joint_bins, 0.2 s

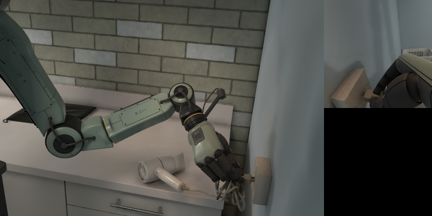R joints 66 18 95 -53 -89 121, 152 -626 212, -2 -73 -68, -100 3 0, 0, tips 19 45 148, 21 70 150, 8 53 83, -13 49 73. Torso joints 761. Camera -589 -576 671, 91 19 -37, 23 -97 4

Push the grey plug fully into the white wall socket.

129 131 125 128 129 128 0 128 129 128 128 126 127 128 128 128 128 128 128 128
